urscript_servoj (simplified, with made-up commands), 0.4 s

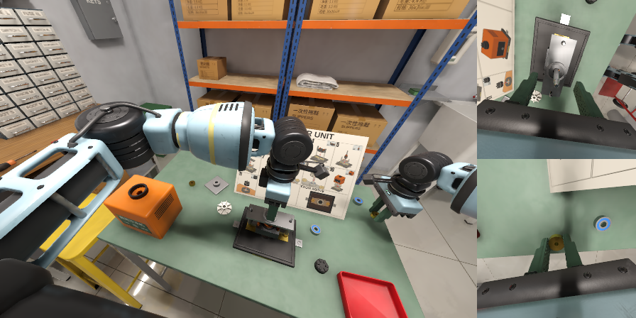R joints 115 52 -105 83 93 -76 -62, 556 -371 871, -1 1 -100, 100 4 -1, 24. L joints 120 9 -93 93 96 -88 -12, 453 -25 971, -1 1 -100, -99 10 1, 64. Torso joints 425. Base. Head 12 40. Camera 188 17 1344, 75 15 -64, 20 -98 0
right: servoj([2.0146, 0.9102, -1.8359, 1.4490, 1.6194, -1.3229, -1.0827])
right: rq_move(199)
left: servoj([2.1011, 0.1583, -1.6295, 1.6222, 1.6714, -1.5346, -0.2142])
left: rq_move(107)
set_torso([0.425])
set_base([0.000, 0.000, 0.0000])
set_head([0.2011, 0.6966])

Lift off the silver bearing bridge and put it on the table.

right: servoj([1.9444, 0.8886, -1.8568, 1.3981, 1.5985, -1.2380, -0.9553])
right: rq_move(222)
left: servoj([2.0787, 0.1583, -1.6455, 1.6241, 1.6492, -1.5128, -0.2136])
set_torso([0.426])
